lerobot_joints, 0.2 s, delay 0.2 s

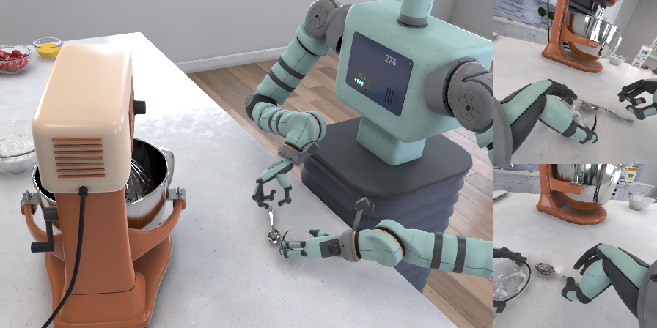R joints 24 22 -63 127 31 -111 151, 325 18 39, 14 58 -80, 89 -44 -16, 10, tips 14 23 90, 14 56 92, 5 37 62. L joints -1 53 -36 123 52 -23 71, 331 122 30, -3 -86 -50, -100 -1 6, 66, tips 13 3 104, 17 -75 105, 3 -75 106. Torso joints 356. Camera 897 764 782, -45 -70 -56, -86 50 7
{"right_j1.pos": 24.5, "right_j2.pos": 22.3, "right_j3.pos": -63.0, "right_j4.pos": 127.0, "right_j5.pos": 30.6, "right_j6.pos": -111.0, "right_j7.pos": 151.4, "right_grip.pos": 13, "right_thumb_x.pos": 14.4, "right_thumb_y.pos": 23.4, "right_thumb_z.pos": 90.4, "right_index_x.pos": 14.3, "right_index_y.pos": 55.9, "right_index_z.pos": 92.0, "right_middle_x.pos": 5.1, "right_middle_y.pos": 36.5, "right_middle_z.pos": 62.2, "left_j1.pos": -1.0, "left_j2.pos": 53.5, "left_j3.pos": -36.3, "left_j4.pos": 122.8, "left_j5.pos": 51.7, "left_j6.pos": -22.9, "left_j7.pos": 71.1, "left_grip.pos": 81, "left_thumb_x.pos": 13.1, "left_thumb_y.pos": 3.2, "left_thumb_z.pos": 104.4, "left_index_x.pos": 17.2, "left_index_y.pos": -75.3, "left_index_z.pos": 105.3, "left_middle_x.pos": 3.1, "left_middle_y.pos": -74.8, "left_middle_z.pos": 105.5, "t1.pos": 356.0}

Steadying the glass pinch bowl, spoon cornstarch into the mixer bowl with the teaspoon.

{"right_j1.pos": 21.1, "right_j2.pos": 21.8, "right_j3.pos": -62.9, "right_j4.pos": 124.3, "right_j5.pos": 24.9, "right_j6.pos": -105.5, "right_j7.pos": 147.9, "right_grip.pos": 12, "right_thumb_x.pos": 14.4, "right_thumb_y.pos": 23.6, "right_thumb_z.pos": 90.4, "right_index_x.pos": 14.2, "right_index_y.pos": 55.6, "right_index_z.pos": 92.0, "right_middle_x.pos": 5.1, "right_middle_y.pos": 36.2, "right_middle_z.pos": 62.0, "left_j1.pos": -1.0, "left_j2.pos": 53.4, "left_j3.pos": -36.3, "left_j4.pos": 122.7, "left_j5.pos": 51.7, "left_j6.pos": -22.9, "left_j7.pos": 71.1, "left_grip.pos": 64, "left_thumb_x.pos": 12.7, "left_thumb_y.pos": -0.7, "left_thumb_z.pos": 104.9, "left_index_x.pos": 17.2, "left_index_y.pos": -73.2, "left_index_z.pos": 105.4, "left_middle_x.pos": 3.2, "left_middle_y.pos": -73.2, "left_middle_z.pos": 105.5, "t1.pos": 356.1}
